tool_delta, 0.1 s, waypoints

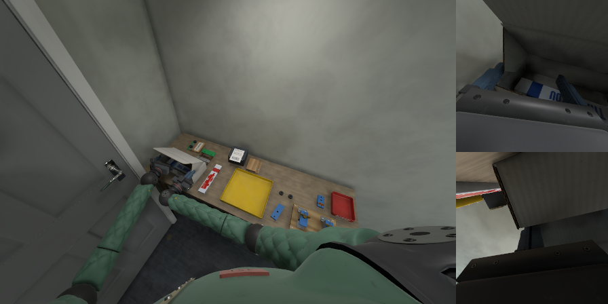R -215 770 563, 51 4 86, -86 -4 51, 2. L -396 772 669, 19 22 96, 97 14 -22, 106. Base. Head -13 46. Camera 866, 0 72 69, 100 0 0

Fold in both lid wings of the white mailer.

R500500499499500501498 L502499486500500500499 B500500501 E502499
